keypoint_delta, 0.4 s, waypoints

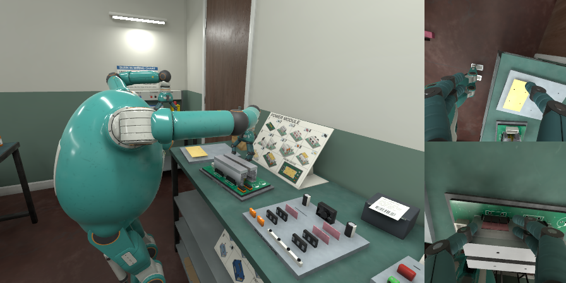R 148 404 978, -22 97 -14, 68 5 -73, 61, tips 0 -40 146, 12 38 147, -12 38 147. L -274 262 1269, -1 100 0, 83 1 56, 105, tips 0 62 145, 12 -61 147, -12 -61 147. Base. Camera 482, 1 31 95, 100 -2 0

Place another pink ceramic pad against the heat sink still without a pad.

R500490501498499503504500496t500498499i500502500m500502500 L500500500504500502496500497t500500500i500500500m500500500
